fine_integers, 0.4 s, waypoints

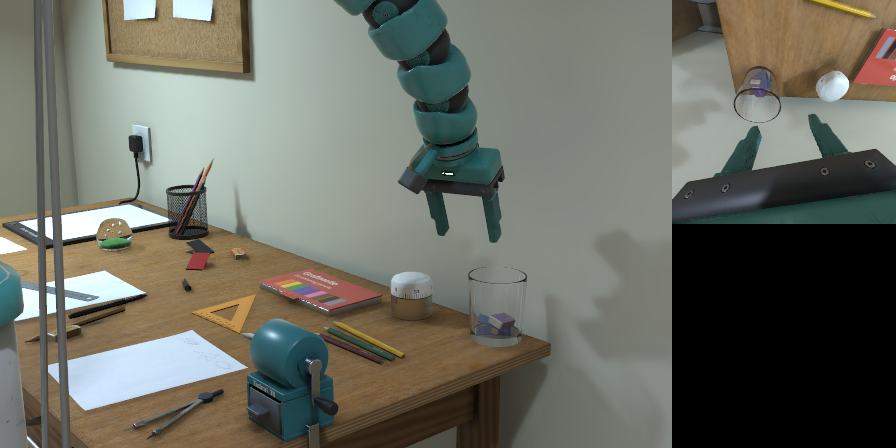R 48 -816 155, 14 -39 -91, 94 33 0, 66. Camera -767 50 454, 77 -60 -24, -62 -79 -2
4831,-81576,15491,16032,22659,-3447,6649

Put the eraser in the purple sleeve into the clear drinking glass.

7708,-79526,17091,15478,23028,-3326,11000
